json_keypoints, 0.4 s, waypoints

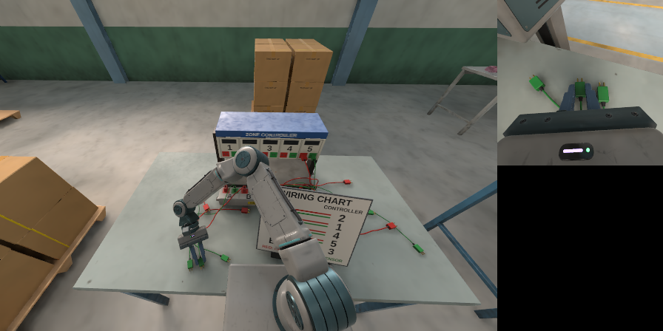R 212 350 20, -70 -31 -64, -42 91 1, 19. Base. Camera 5 152 766, 71 1 -70, 1 -100 0
{"arm": {"points": [295.4, 387.9, 96.7, 219.8, 332.5, 19.4, 203.5, 367.9, 19.7]}, "base": [0.0, 0.0, 0.000]}

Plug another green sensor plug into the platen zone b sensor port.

{"arm": {"points": [295.8, 388.4, 137.3, 216.2, 341.6, 60.0, 207.9, 359.8, 60.2]}}
